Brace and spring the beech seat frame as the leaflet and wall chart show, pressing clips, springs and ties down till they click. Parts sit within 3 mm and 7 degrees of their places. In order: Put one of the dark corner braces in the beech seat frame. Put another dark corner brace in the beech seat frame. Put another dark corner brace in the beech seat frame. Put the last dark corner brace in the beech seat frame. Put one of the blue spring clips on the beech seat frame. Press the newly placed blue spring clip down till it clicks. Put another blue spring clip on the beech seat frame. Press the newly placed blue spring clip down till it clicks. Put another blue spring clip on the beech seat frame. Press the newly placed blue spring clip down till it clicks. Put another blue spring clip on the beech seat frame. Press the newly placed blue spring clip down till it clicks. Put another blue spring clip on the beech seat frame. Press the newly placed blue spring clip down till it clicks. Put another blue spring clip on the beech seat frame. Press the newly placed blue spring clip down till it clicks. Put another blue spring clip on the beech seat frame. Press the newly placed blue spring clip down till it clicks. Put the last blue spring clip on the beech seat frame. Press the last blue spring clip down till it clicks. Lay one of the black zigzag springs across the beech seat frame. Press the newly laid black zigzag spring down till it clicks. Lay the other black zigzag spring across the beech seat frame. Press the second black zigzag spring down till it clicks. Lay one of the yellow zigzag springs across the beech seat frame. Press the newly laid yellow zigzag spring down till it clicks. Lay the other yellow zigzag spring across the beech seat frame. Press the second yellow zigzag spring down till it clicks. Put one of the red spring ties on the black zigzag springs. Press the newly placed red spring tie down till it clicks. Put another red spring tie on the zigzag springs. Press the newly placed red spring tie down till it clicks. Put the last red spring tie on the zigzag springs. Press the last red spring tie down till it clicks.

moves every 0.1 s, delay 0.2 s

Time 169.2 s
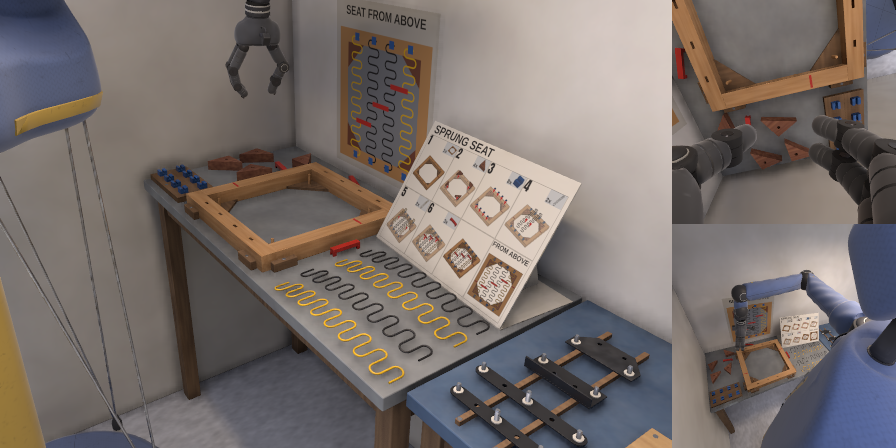C527 R450604649493599508406496466054t500461677i515537678m485537678e523507565

R486496519502496500500e486443520
R493497508e487420514
hold
hold
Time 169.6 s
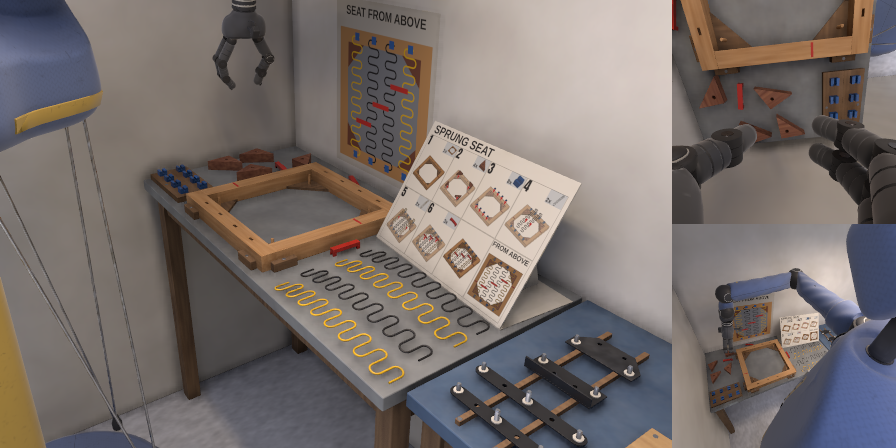C527 R442602662493599510410498457054t500461677i515537678m485537678e516490575

hold
R502491501
R505481504499502500500
R514480513498507500500
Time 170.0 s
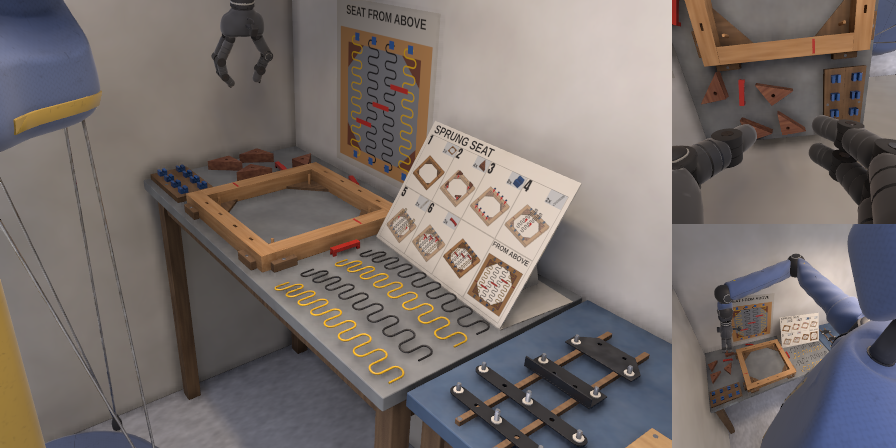C527 R442602662493599511410498457054t500461677i515537678m485537678e515486575

R525487522497511499500e495491505
R536493531496515499500e488481512
R545497538495519499500e484486519
R548500540495520498500e484498522
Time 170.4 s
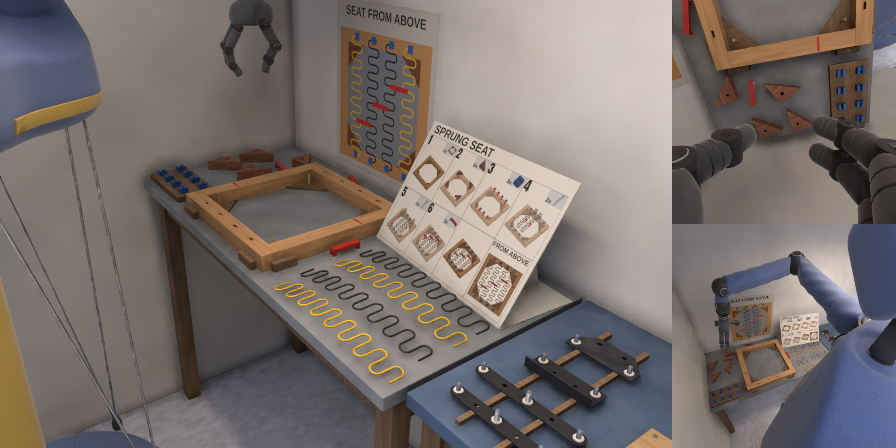C527 R451596669494600508405497469054t500461677i515537678m485537678e513479577

R546505539496519497500e480499526
R538514532497516497500e479499526
R527523523498512497500e483510523
R517532513499508498500e489520518
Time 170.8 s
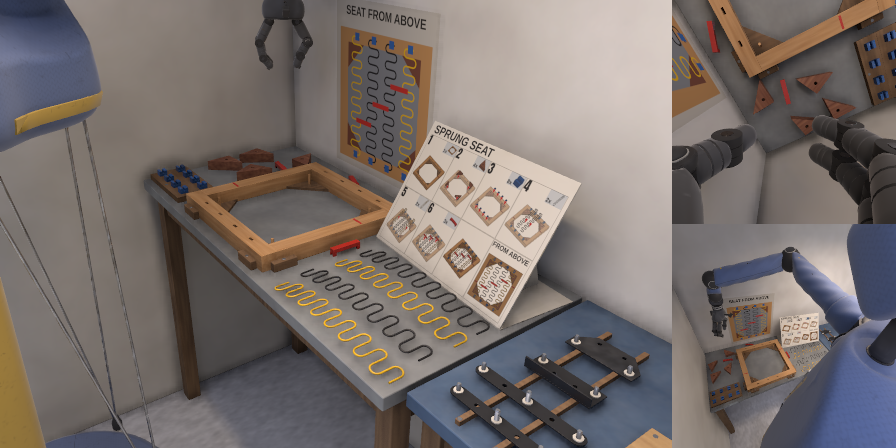C527 R472597686497600501400497497054t500461677i515537678m485537678e505477587

R509538507500504498500
R503540502
R499541500e500536506
R497541499
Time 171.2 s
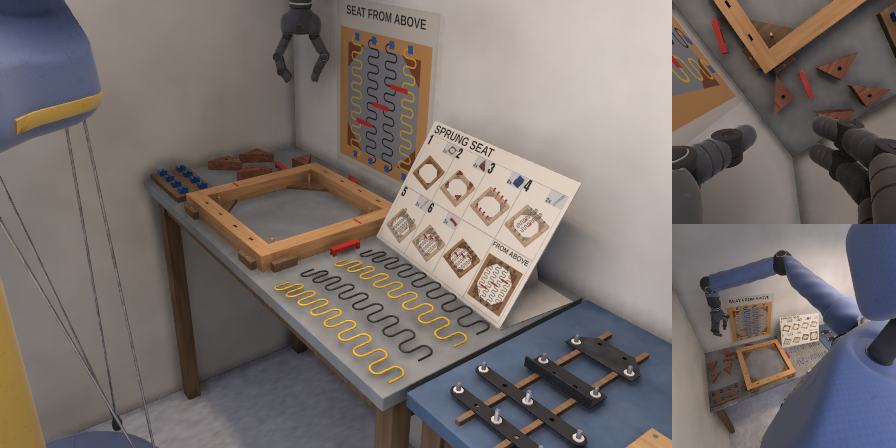C527 R480612692499600499400499507054t500461677i515537678m485537678e502486593

R498540499
R498540500
R498540500
R498540499
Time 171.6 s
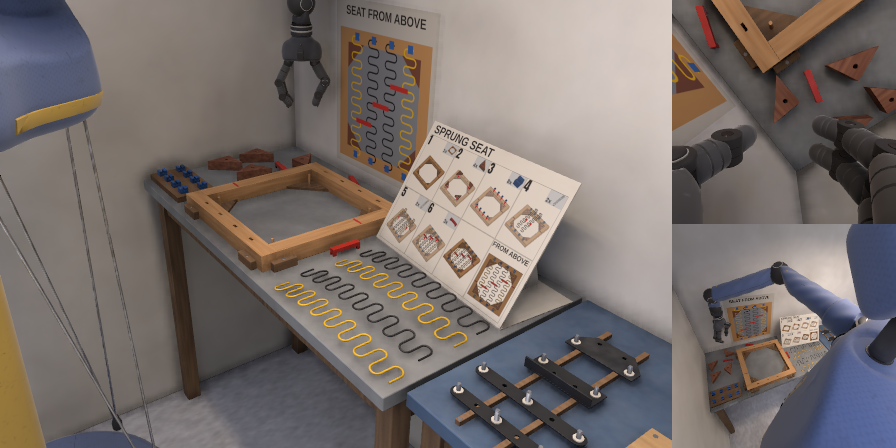C527 R480630691499600499400500507054t500461677i515537678m485537678e501499596

R498539499
R498539499e491526508
R499537499
R498531500501501500500
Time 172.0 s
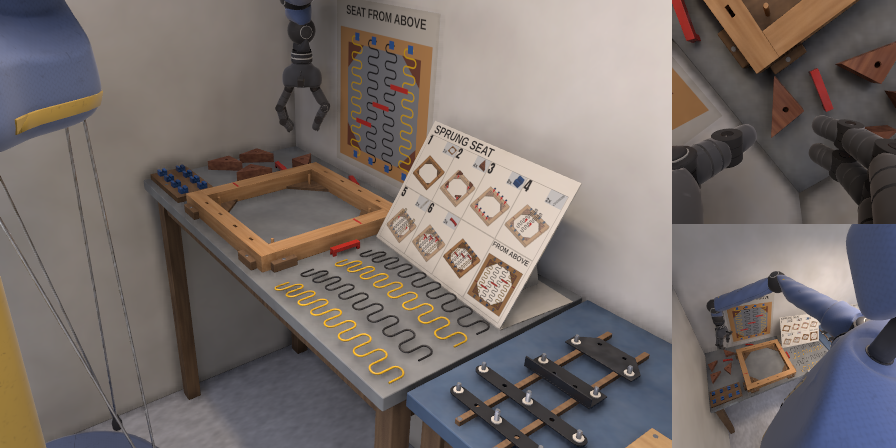C527 R479646692499600499400499507054t500461677i515537678m485537678e499509597

R499524499
R499512499
hold
hold
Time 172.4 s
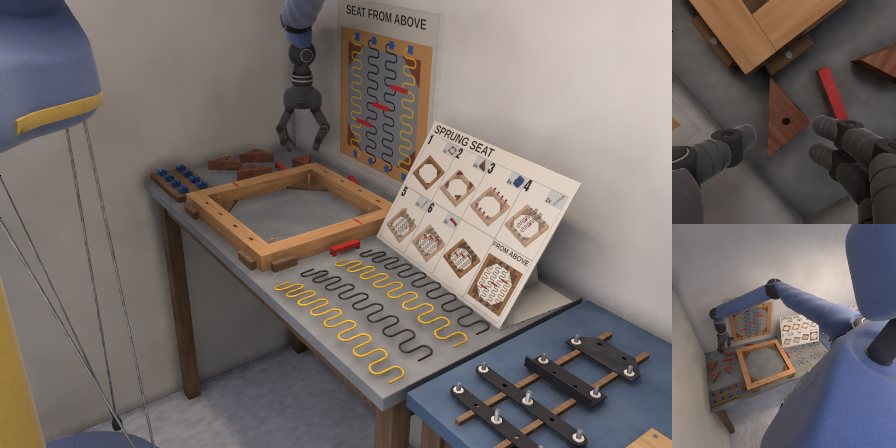C527 R479661691499600499400499508054t500461677i515537678m485537678e496518599

hold
hold
R498505500
R497512500500499499500
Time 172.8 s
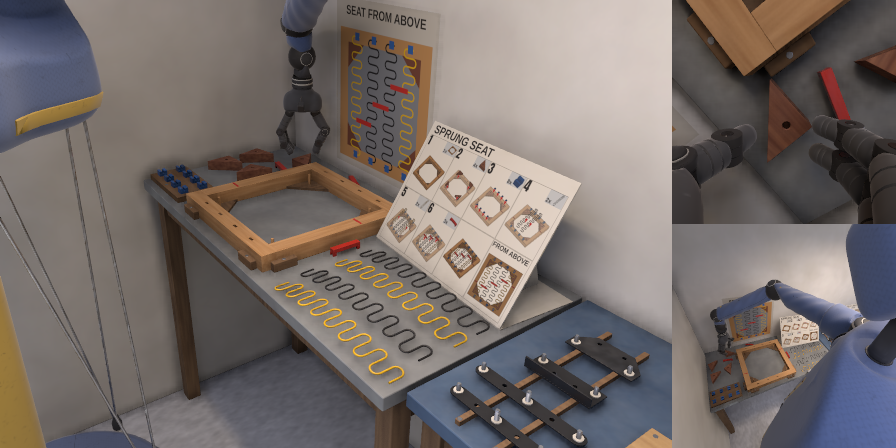C527 R479661691499600500400499508054t500461677i515537678m485537678e496518599

R497514499
R497512499
R498511499
R499510500
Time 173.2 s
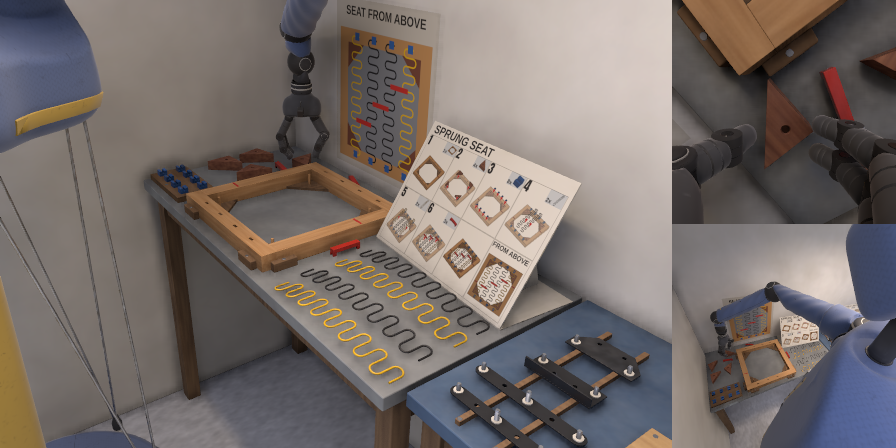C527 R479666691500600500400500507054t500461677i515537678m485537678e495522600

hold
R499501499
Rt500505500i500496500m500496500
Ri500495500m500495500
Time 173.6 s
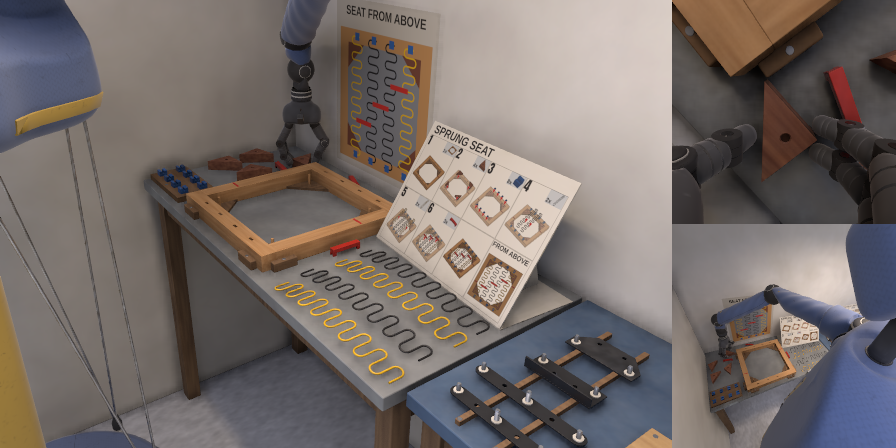C527 R479670692500600500400500507054t500461677i515537678m485537678e494524600

Rt500505500i500495500m500495500
Rt500505500i500495500m500495500
Rt500505500i500495500m500495500
Rt500505500i500495500m500495500
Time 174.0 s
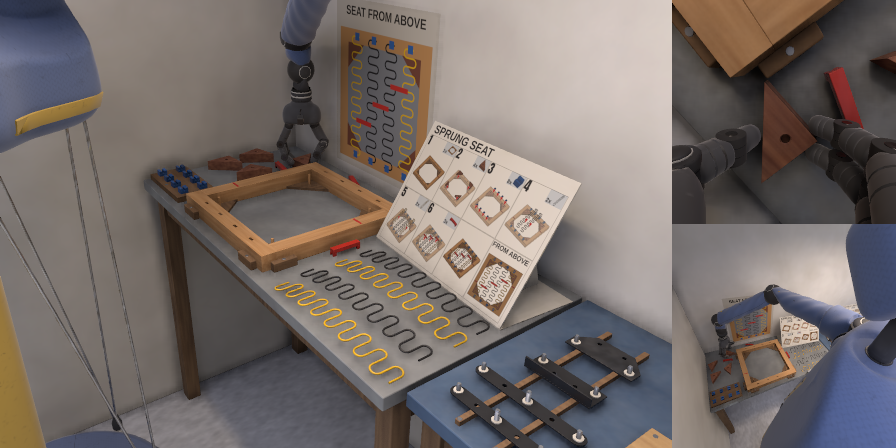C527 R479670691500600500400500507045t500466677i515533678m485533678e494525600

Rt500500499i500501500m500495500
Rt500503499i500498499m500498499
Rt500507498i500495499m500496499
Rt500509498i500494499
Rm500496499
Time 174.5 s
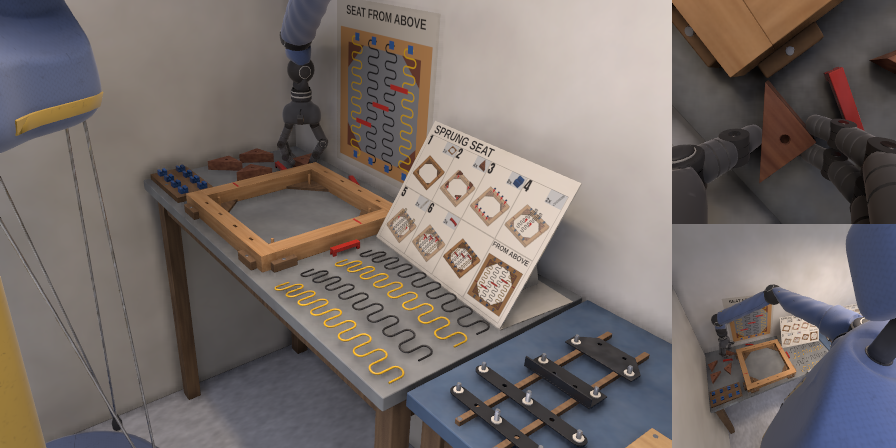C527 R479670691500600500400500507039t500468677i515530678m485528678e494525600

Ri500494499
Ri500493498
hold
hold
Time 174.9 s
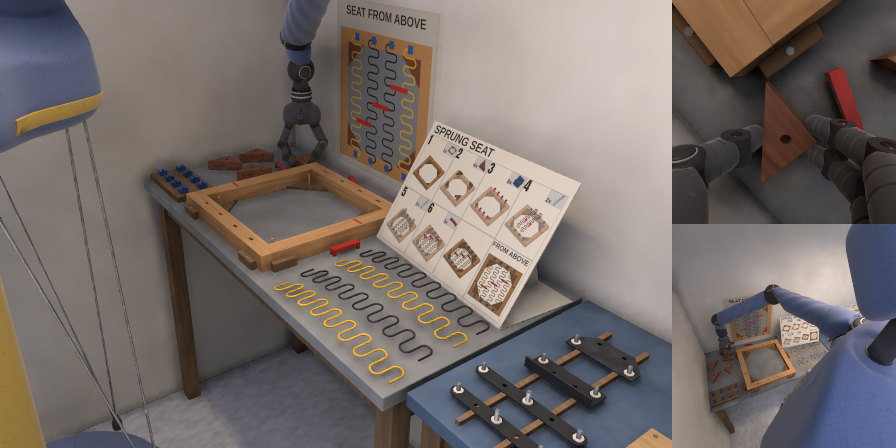C527 R479670691500600500400500507037t500470677i515530678m485528678e494525600

R499489500
R499478499
R499464494500498500500t500508498m500494499e509477496
R498458486500496500500m500494498e515471490
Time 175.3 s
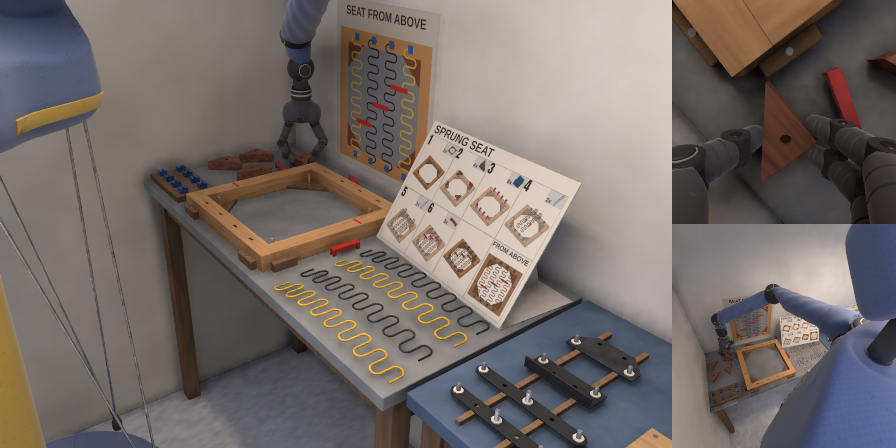C527 R479666691500600500400500507037t500470677i515530678m485528678e495522600

R496463472500491500500t500509497i500492498e522472480
R496475456499486500500t500510497m500493498e526477473
R496486445499483500500e528480467
R495495439499481501500e528486466
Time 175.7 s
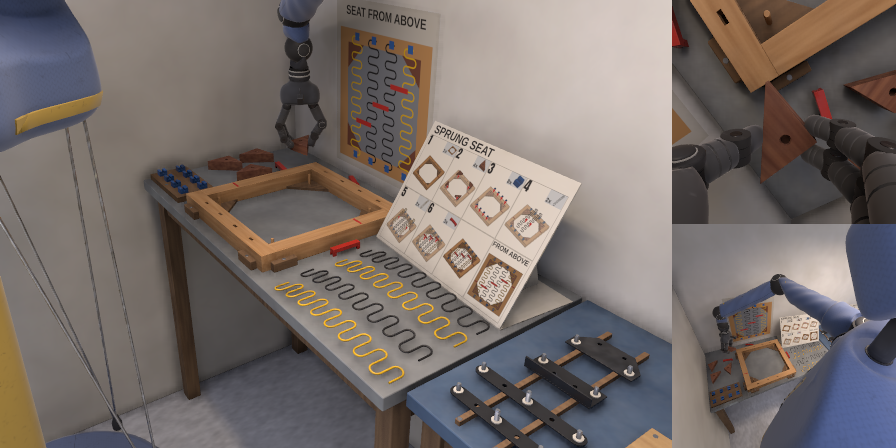C527 R478652680501600501400501494036t500470676i515530678m485528678e506508590

R494499437499480501500e527489465
R494499437499480500500e524489465
R493500437499480500500e524497462
R493500437499480501500e527509455
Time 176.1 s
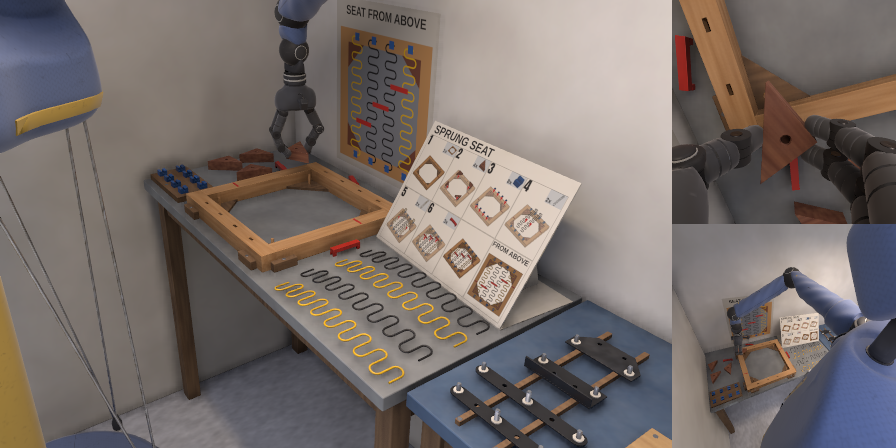C527 R476651653501600501406501465036t500470676i515530678m485528678e517502574

R494500436499480501500
R495499436499480500500
R494498437499480500500
R494499437499480500500e516497460
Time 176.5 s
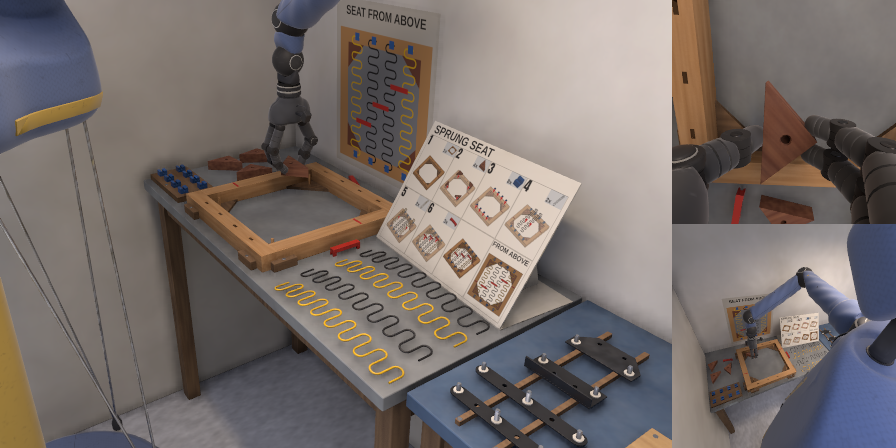C527 R474651625500600501421501439036t500470676i515530678m485528678e527502555

R494500437499480500500e514496460
R494500436499480500500e513497458
R494500437499480500500
R494498438499481500500
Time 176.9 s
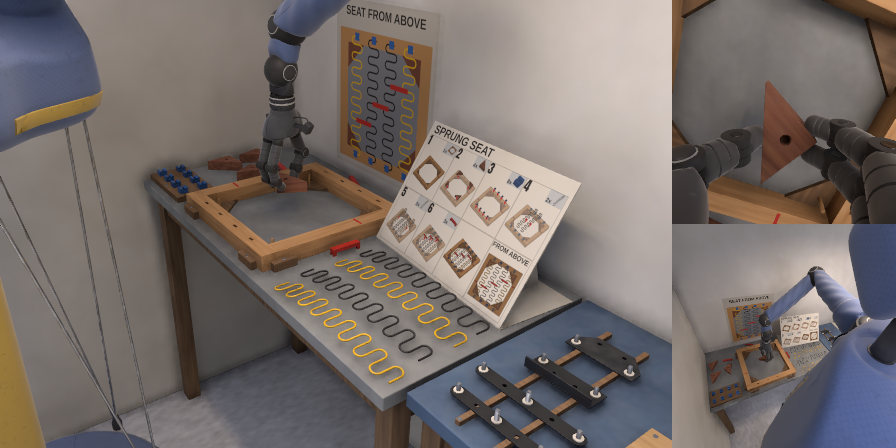C527 R471651598500600500443501418036t500470676i515530678m485528678e534501537

R494499438499481500500
R494500440500481500500e509504447
R495505449499484500500
R496510461499488500500e503528448
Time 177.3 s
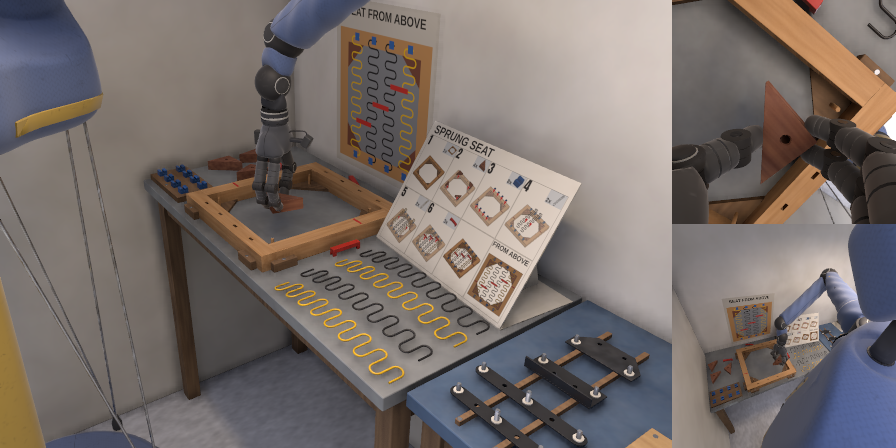C527 R469651574500600501466501406036t500470676i515530678m485528678e537502521

R497516477499493500500e502538454
R499517489500497500500e498530472
R499511498e498516488
hold
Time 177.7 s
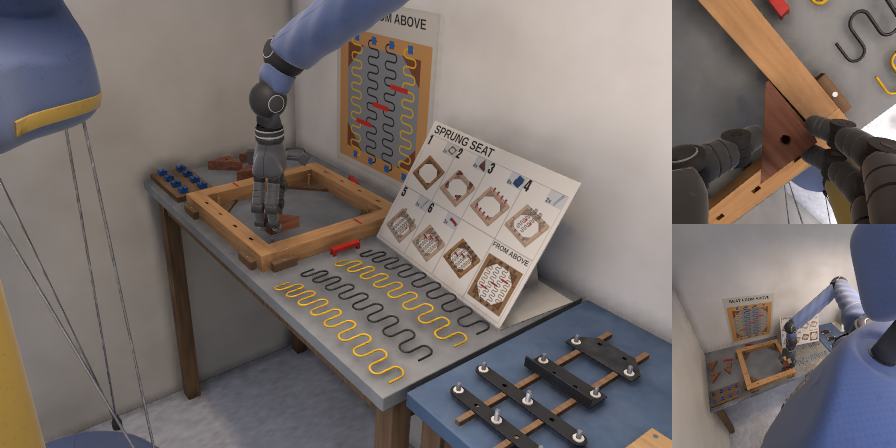C527 R468656560500600500481500402036t500470676i515530678m485528678e538511501

hold
hold
hold
R497500500500500499500
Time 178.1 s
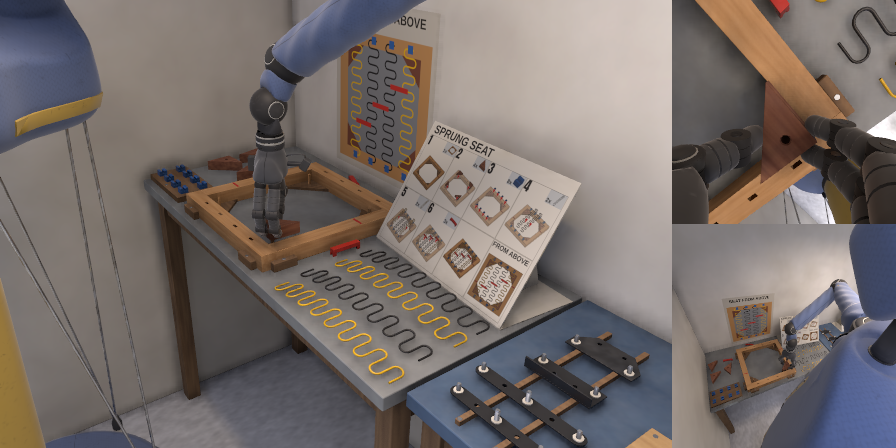C527 R468658559500600500482500402036t500470676i515530678m485528678e538515499

R495502500499499499500e500506502
R493502501499498499500e499510502
R495503500e499509497
R498503499e499506494
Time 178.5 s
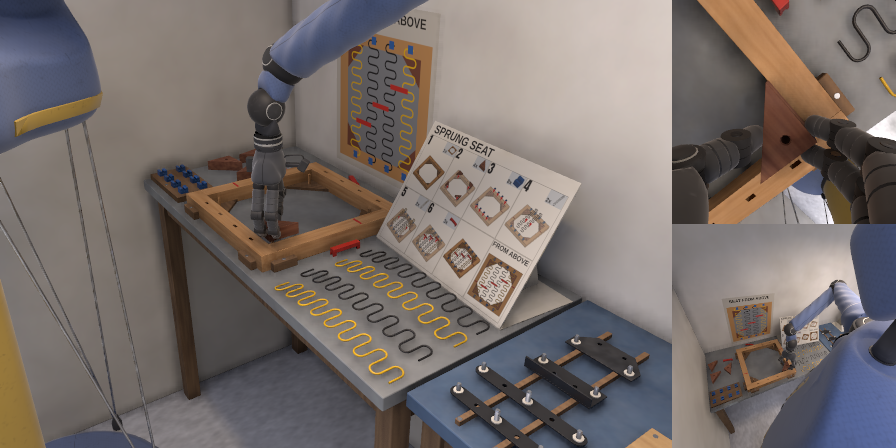C527 R467659559501600499483499402036t500470676i515530678m485528678e538516501

R499504498e499507491
R499504499e499507492
Re500503493
R498499500
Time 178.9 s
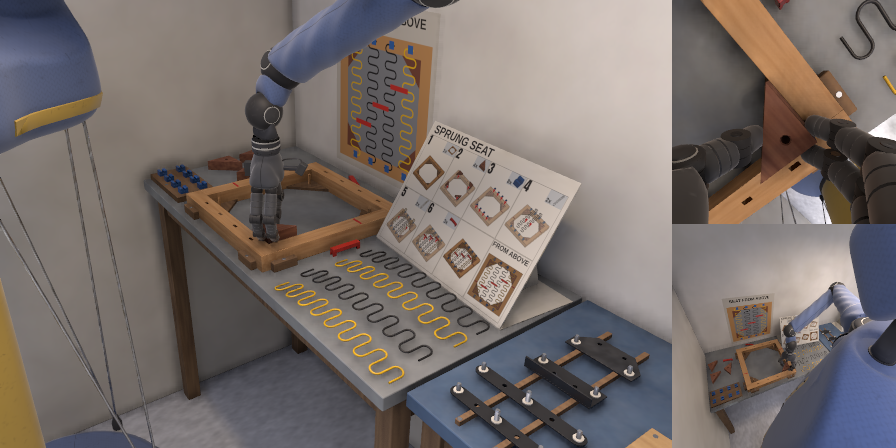C527 R466661559501600499483499401036t500470676i515530678m485528678e538520501

hold
hold
R499501499
R499503499t500507498i500493498m500495499
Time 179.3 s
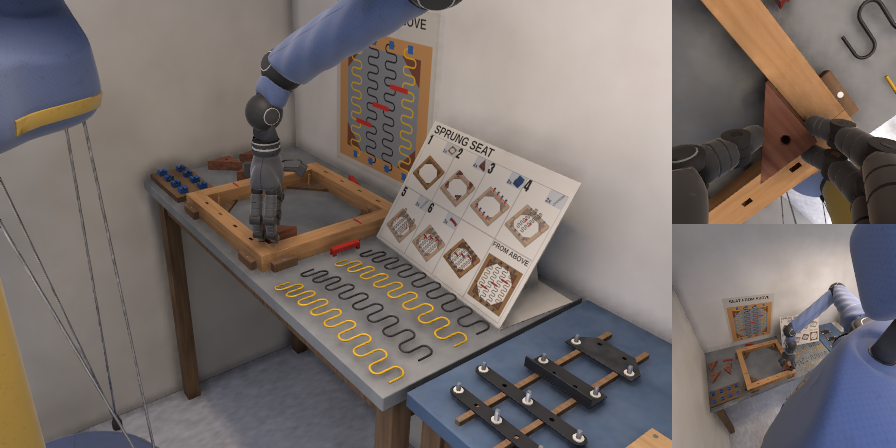C527 R466662559501600499483499401036t500470676i515530678m485528678e538521500

R499503500t500502500i500498500m500498500
Rt500499500i500501500m500501500
Rt500499500i500503501m500503501
Rt500498500i500505501m500505501
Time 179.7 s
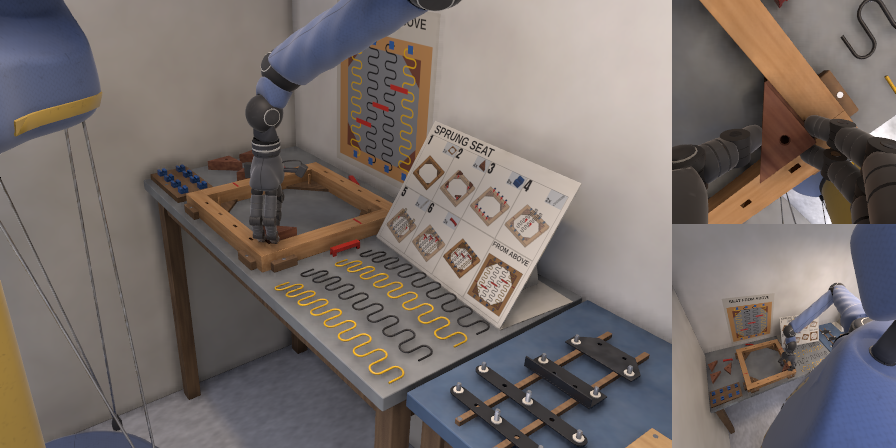C527 R466662559501600499483499401038t500468677i515529677m485527677e538521500

Rt500497500i500506501m500506501
Rt500496499i500507501m500508501
Rt500496499i500508501m500509501
Rt500498500i500509502m500510502
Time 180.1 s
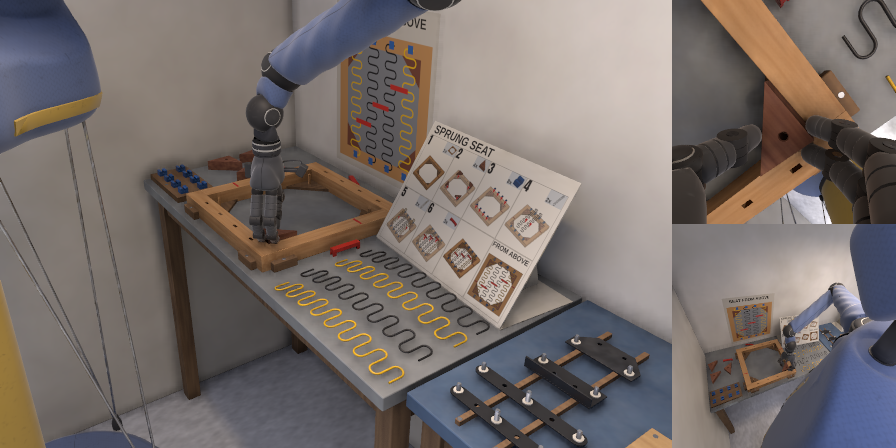C527 R466662560501600499483499401043t500465677i515531677m485529677e538521501

Ri500509502m500510502
Ri500509502m500510502
Ri500509502m500510502
Ri500509502
Ri500509502m500509502
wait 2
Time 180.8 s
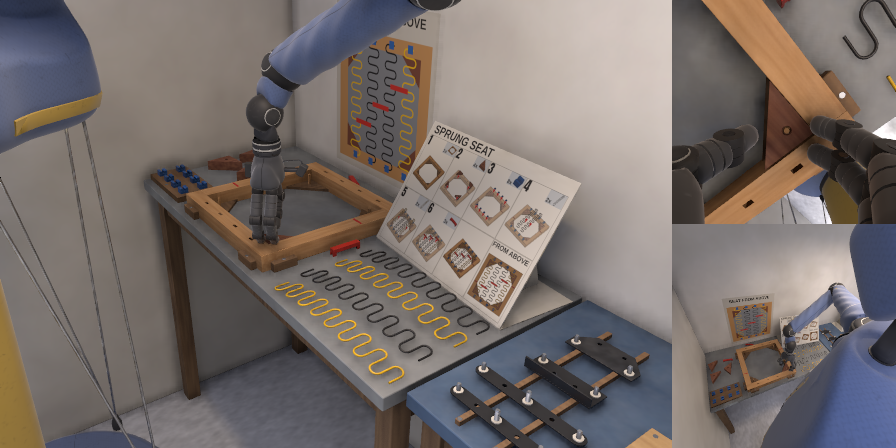C527 R466662560501600499483499401051t500463677i515536678m485536677e538521501

R498493498i500508502
R498483500501502500500i500504501m500505502
R496477509501507500500t500504499i500494499m500495499
R494478520501513500500t500507498i500489498m500490498
R491486537501523500500t500501500i500499499m500498499
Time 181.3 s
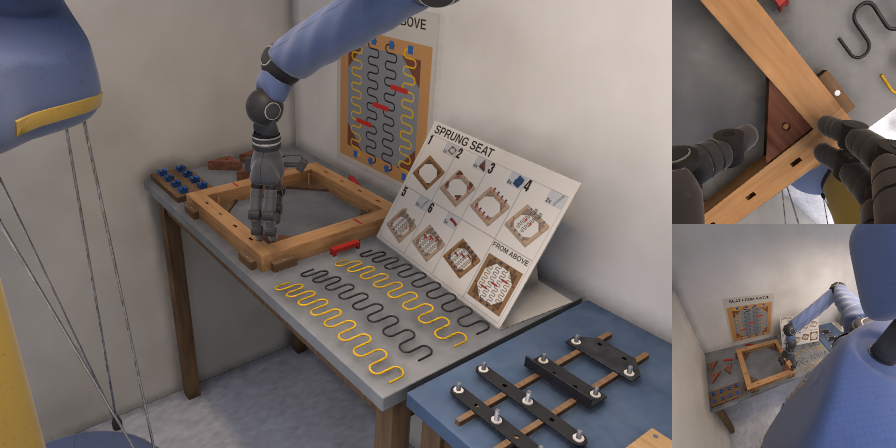C527 R466658560500600499480499402056t500463677i515541679m485542679e538520499

R489495549500532501500t500497501i500499500m500498500e497500546
R487499556500536502500t500496501e495502550
R487499559501539502500e492504548
R486498559501540502500
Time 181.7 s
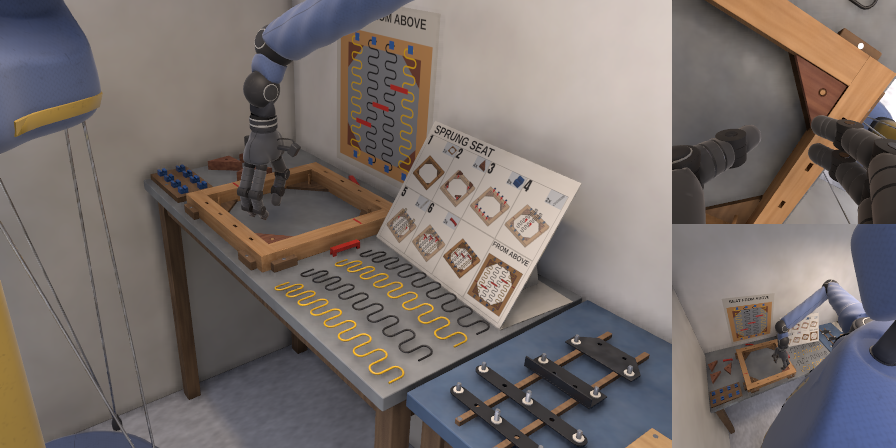C527 R463653577499600500445500416049t500465676i515536678m485536678e537518513

R486498558501539502500
R486498558501539502500
R486498560501540502500e486509541
R487498559500540502500e485508540
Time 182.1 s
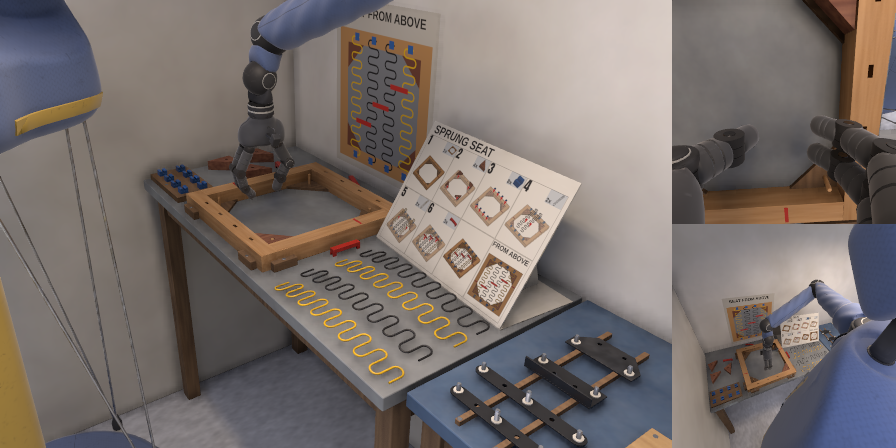C527 R457654606497600502405498469049t500464677i515535678m485535678e532522540

R486498560500540502500e483511539
R487499559500539503500e483514534
R487499558500539503500e482514533
R487498558500540503500e480515533
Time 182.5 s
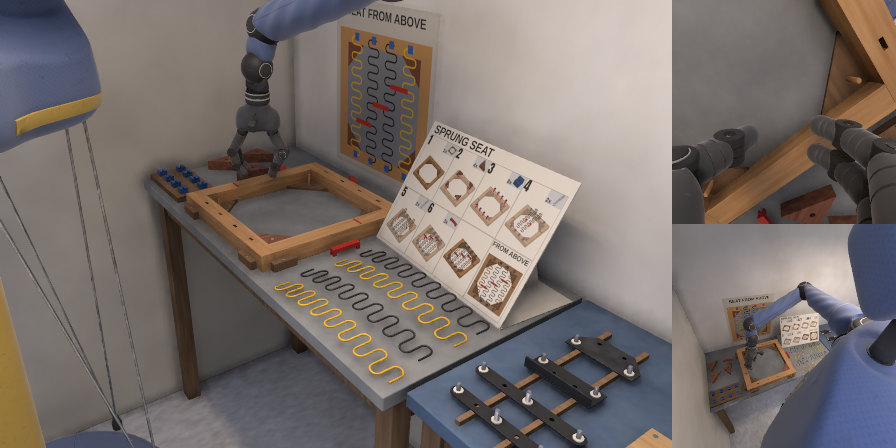C527 R452653630496600503402495521049t500464677i515535678m485535678e526524554

R486498560500540503500e478514534
R486499557500538503500
R487500554499536503500
R490506544500529502500
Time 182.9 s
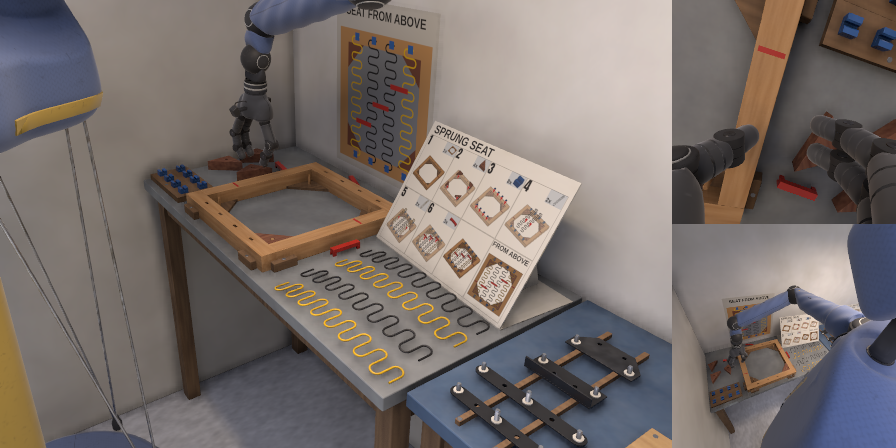C527 R447654655493600505431492572049t500464677i515535678m485535678e517530570

R493514530500521501500
R496518516501512501500
R498518506501505500500
R500511500
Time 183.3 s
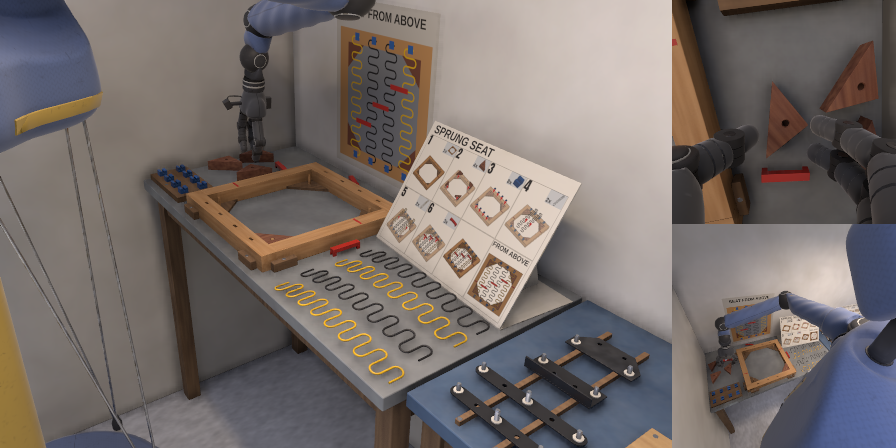C527 R444659673492599506466491594049t500464677i515535678m485535678e506539582

R499503499
hold
hold
R498505499501499500500e500502499
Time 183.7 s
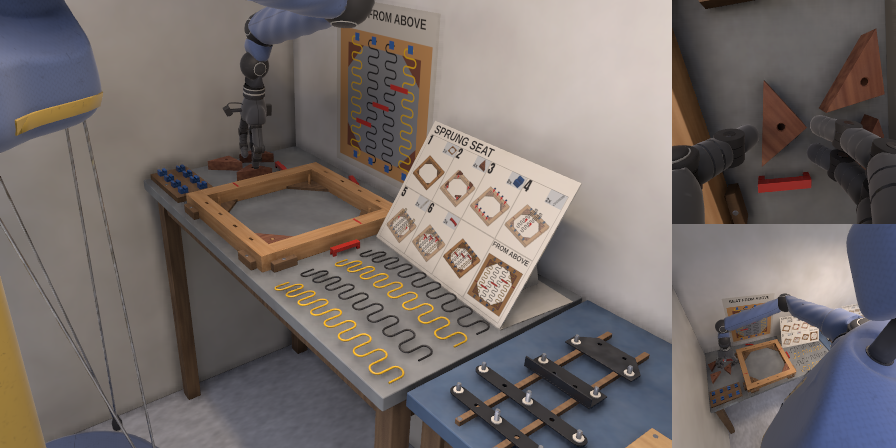C527 R444662674492599507467491594049t500464677i515535678m485535678e505541582

R498511498502499501500e501506496
R498514498
R499512498
R499511499
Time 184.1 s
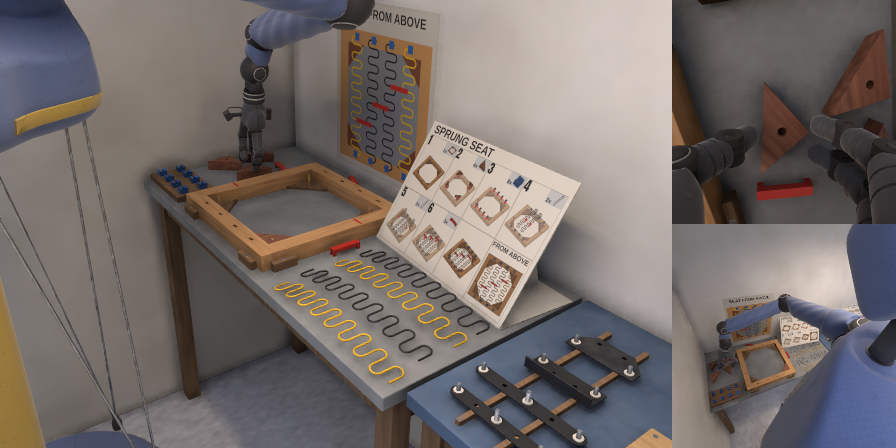C527 R443667673491599508466489593049t500464677i515535678m485535678e506543581

R499510500
R498506500
hold
hold
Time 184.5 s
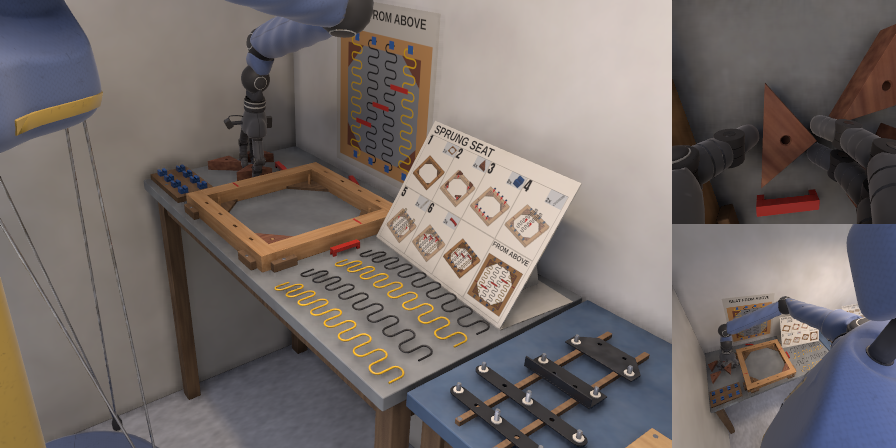C527 R443671673491599508466489593049t500464677i515535678m485535678e505546581

Rt500504500i500496500m500496500
Rt500505500i500495500m500495500
Rt500505500i500495500m500495500
Rt500505500i500495500m500495500
Rt500500501i500495500m500495500
